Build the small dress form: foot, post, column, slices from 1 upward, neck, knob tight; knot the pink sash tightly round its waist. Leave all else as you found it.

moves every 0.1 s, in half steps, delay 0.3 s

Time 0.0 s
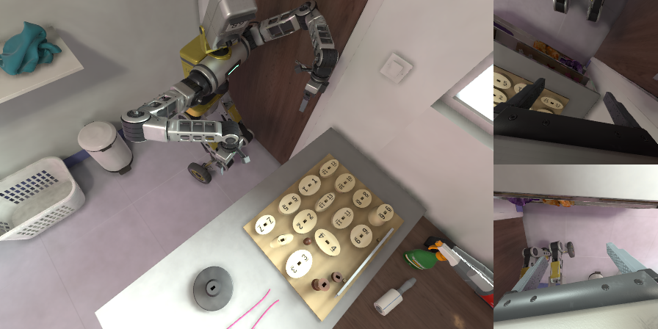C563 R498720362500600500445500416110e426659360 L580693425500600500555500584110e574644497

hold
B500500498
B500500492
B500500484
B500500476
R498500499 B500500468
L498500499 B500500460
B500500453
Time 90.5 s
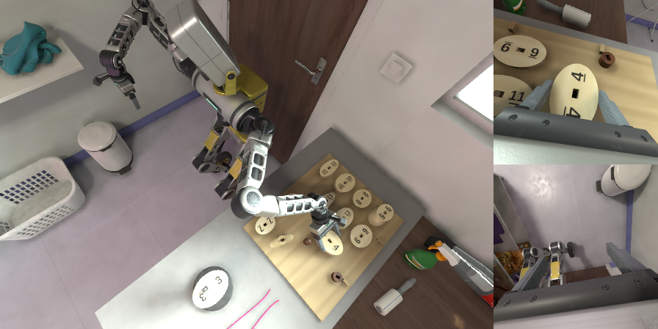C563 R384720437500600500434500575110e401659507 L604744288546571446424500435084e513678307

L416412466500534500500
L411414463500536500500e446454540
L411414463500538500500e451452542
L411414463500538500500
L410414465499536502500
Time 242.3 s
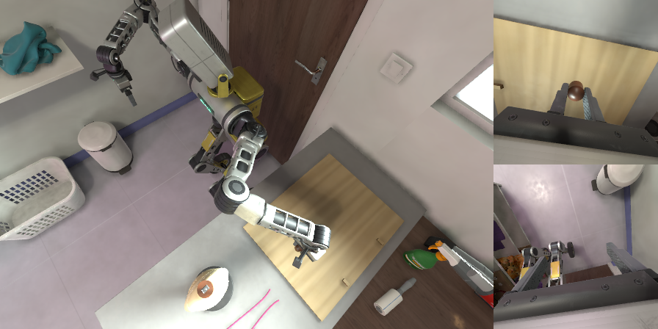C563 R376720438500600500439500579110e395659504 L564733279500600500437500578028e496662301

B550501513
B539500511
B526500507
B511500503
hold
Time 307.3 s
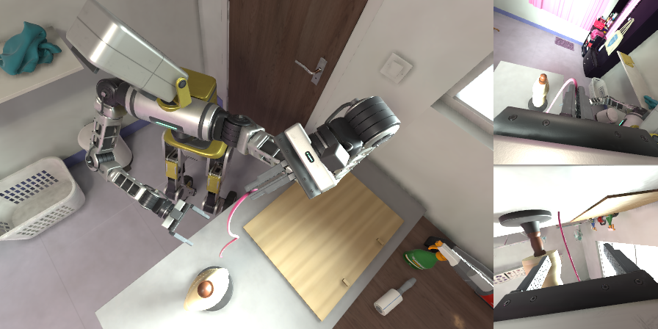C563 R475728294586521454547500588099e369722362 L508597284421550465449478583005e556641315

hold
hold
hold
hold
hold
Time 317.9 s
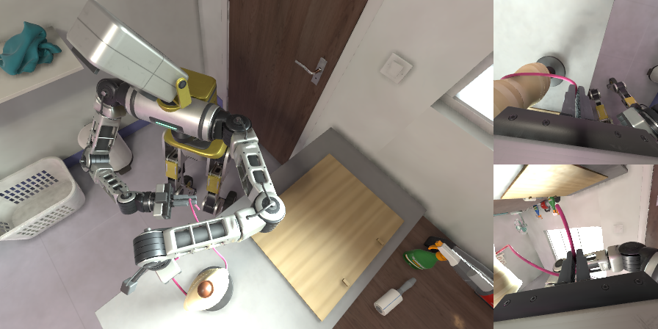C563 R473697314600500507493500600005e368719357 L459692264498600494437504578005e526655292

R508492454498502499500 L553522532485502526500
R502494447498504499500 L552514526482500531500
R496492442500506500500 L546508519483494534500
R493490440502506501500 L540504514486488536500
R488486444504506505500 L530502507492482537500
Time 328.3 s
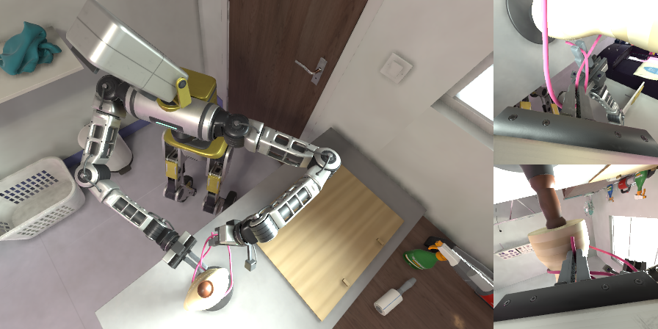C563 R482712260583497444556500583005e381695332 L487700279434575492425434498005e573664335

R478506520502476501500 L511474492459530501500
R478504516502480501500 L513476488453530500500
R481502511502486501500 L514478489445530501500
R482500504500492500500 L516478490442532499500
R482498500 L516480490440532499500
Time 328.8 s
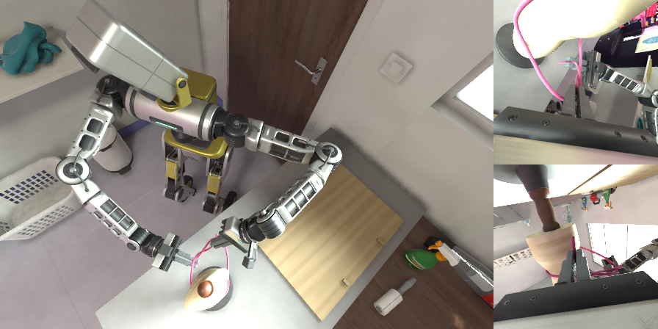C563 R476714265595500468532500595005e380677327 L489693277429569485432440541005e575663340

R482498495 L516484490437530497500
R485496494500502500500 L519486489435530496500e509508536
R488494494500504500500 L519486489436530494500e509512531
R486494493500504500500 L520488488437528492500e507512526
R484492492500504500500 L522490489437524490500
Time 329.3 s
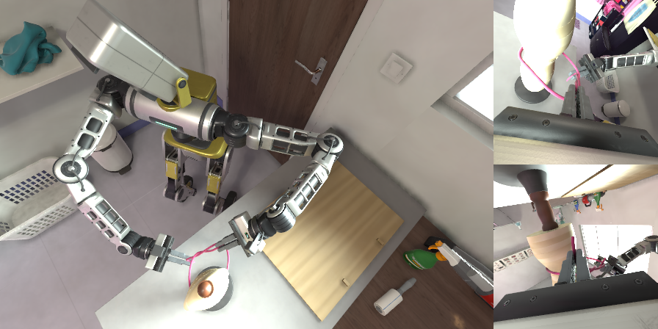C563 R471714266597500475525500597005e379674327 L493688274424558471450476583005e577662349

R484492492500504500500 L522492489439522487500
R486488493 L522494489441520483500
R485490494501502503500 L522496489444518482500
R485490494 L521496490446516483500
R487490495 L520498492447516482500
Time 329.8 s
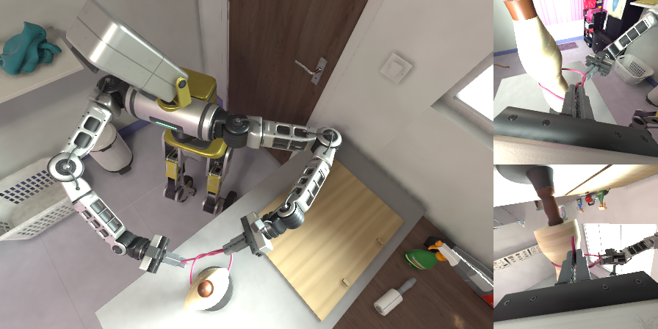C563 R467711264596500471529500596005e376672327 L499685271419543460475537589005e578665357

R490490497 L517500493447514480500
R490492497501500503500 L513500493449514481500
R492494498 L509502496449514481500
R496496500501500503500 L508502497449514481500e497530510
L503502499463510488500
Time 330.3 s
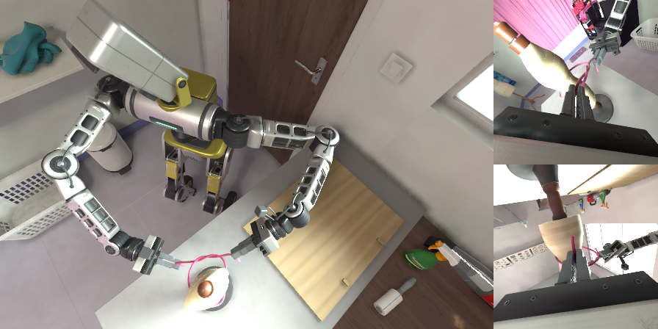C563 R463709263596502470530500596005e374669328 L504684268419534452496579561005e578669361

R498500499
L500500500
hold
hold
R498498499 L505500498505500498500
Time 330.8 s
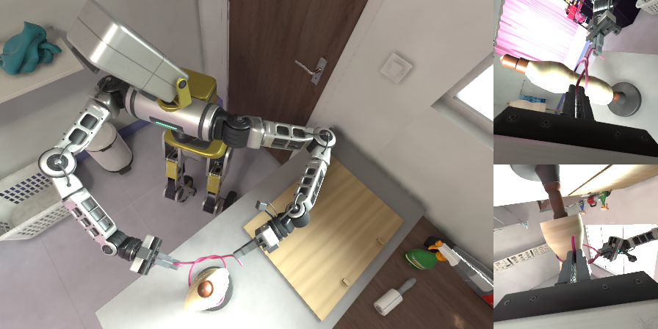C563 R462708263595504470530500595005e373667328 L505685268418527449510593535005e578674362

R493496496 L511502497512498499500
R485494490 L519506494513498500500
R478492486 L527508491513498500500
R472490484500502500500 L538510488514498498500
R467486481 L543512486516498499500
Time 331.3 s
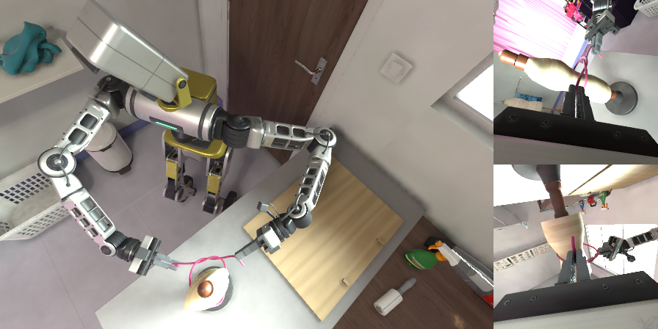C563 R461707262595504470530500596005e373667328 L508685267419531450510591541005e578673362

R464486479 L546512485516498499500
R464486479 L548512484514498498500
R465486480 L548512484514496498500
R466484478 L546512485514496498500
R467488481e492504503 L541512485514498498500
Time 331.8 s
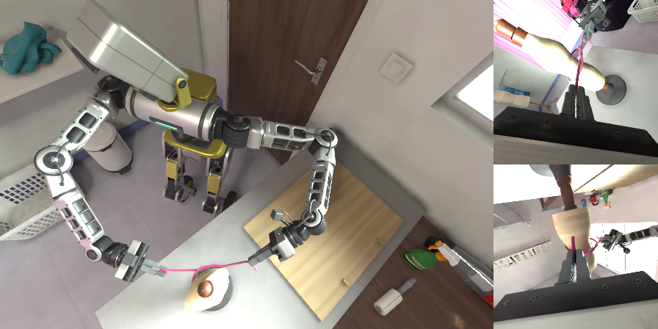C563 R452704257595504470530500595005e372665328 L519688263420538454510584553005e578671359

R472490484500502500500e489506503 L536510487513498500500
R478492486 L527506491513498500500
R482494491 L522504496514496498500
R485498494 L518504496510496498500
hold
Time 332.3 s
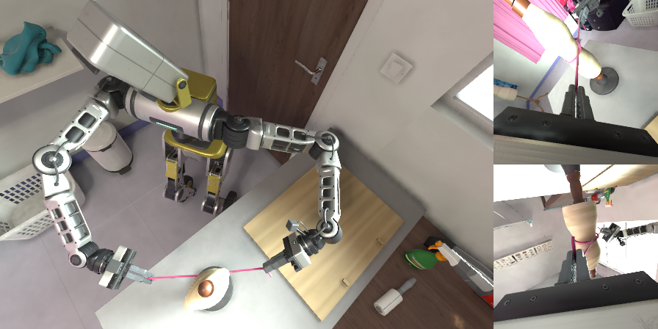C563 R445701252595504469531500595005e371665329 L528691260421544458509577563005e578670356

hold
hold
R495500497 L504498500
R502500496500504500525 L498498499499496497525
R503500499 L497498501
L497500501500500500500
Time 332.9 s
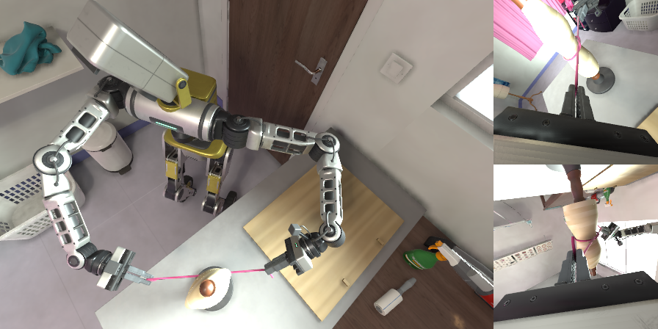C563 R445701252595504470530500595005e371664329 L529692259421546460509573568005e578669353

hold
R498500499 L502498501
R487492504 L512484508
R469486511 L525470513
R455478517 L537458519
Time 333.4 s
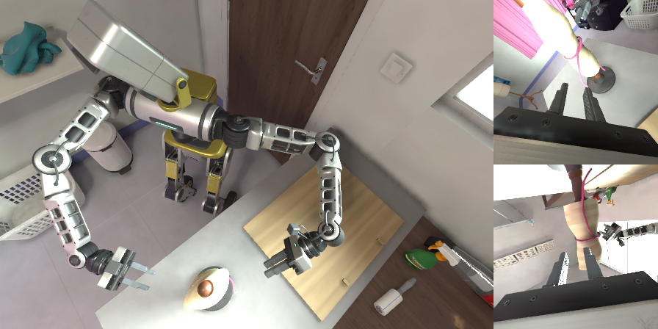C563 R445701252595504468532500595030e371664329 L528691259422547459508573568030e578669354

R448476518 L543452522
R452476516 L538456522
R462482512 L529464517
R478490507 L518480509
hold
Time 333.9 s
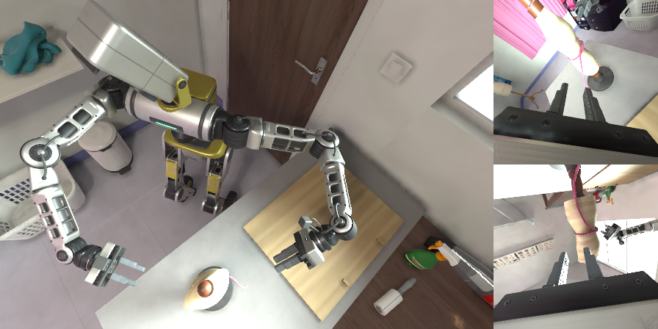C563 R436696255595504468532500595030e363660332 L536683263422547459508573568030e578669357

hold
hold
hold
hold
hold
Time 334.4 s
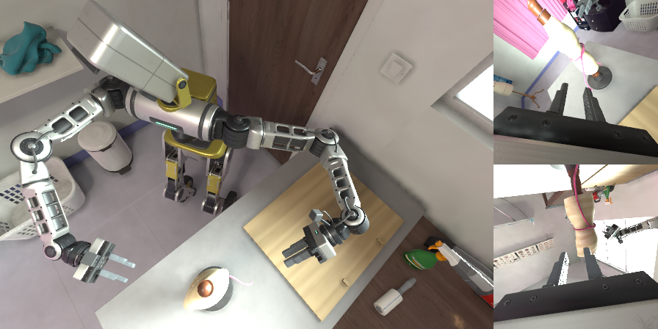C563 R431694256595504468532500595030e360657335 L540678265422547459508573568030e578669358

hold
hold
hold
hold
hold
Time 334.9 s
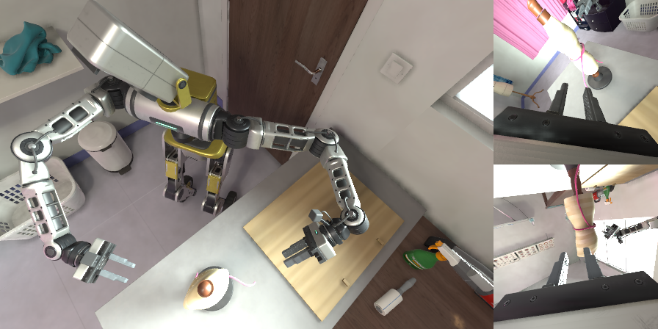C563 R431694256595504468532500595030e360657335 L540678265422547459508573568030e578669358

hold
hold
hold
hold
hold
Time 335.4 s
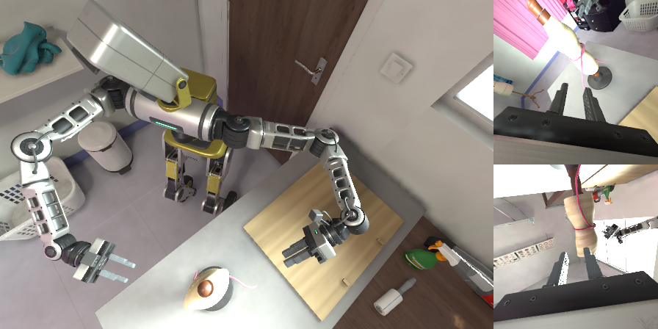C563 R431694256595504468532500595030e360657334 L540678265422547459508573568030e578669358

hold
hold
hold
hold
hold
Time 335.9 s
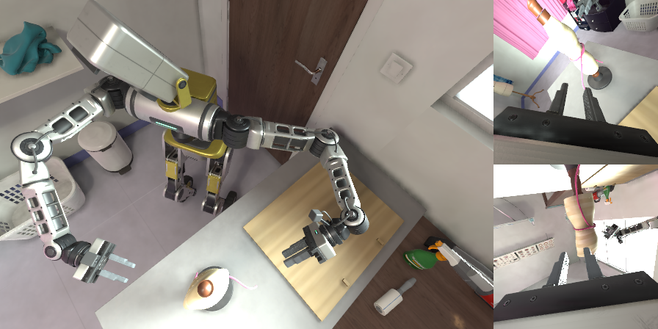C563 R431694256595504468532500595030e360657334 L540678265422547459508573568030e578669358

hold
hold
hold
hold
hold
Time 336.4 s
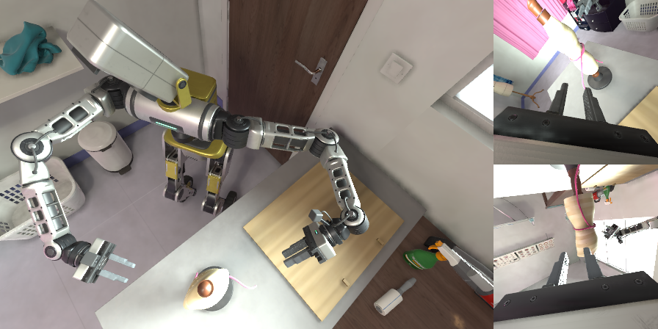C563 R431694256595504468532500595030e360657334 L540678265422547459508573568030e578669358

done
